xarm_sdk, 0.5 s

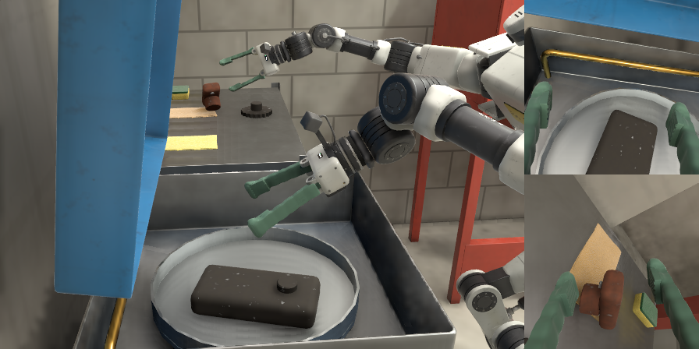R 842 -712 244, 91 -13 -39, 31 -42 86, 77. L 823 245 246, 87 -2 -50, -2 -100 0, 124. Camera 875 1054 671, -7 -91 -41, -100 8 -1
right.set_servo_cartesian([842.0, -712.4, 243.8, 114.5, -19.8, 73.1])
right.set_gripper_position(525)
left.set_servo_cartesian([823.1, 244.6, 246.3, -180.0, -59.9, -1.1])
left.set_gripper_position(850)

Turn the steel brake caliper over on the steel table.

right.set_servo_cartesian([840.5, -746.0, 217.5, 108.3, -35.4, 64.5])
left.set_servo_cartesian([823.2, 244.5, 246.2, -180.0, -60.0, -1.1])
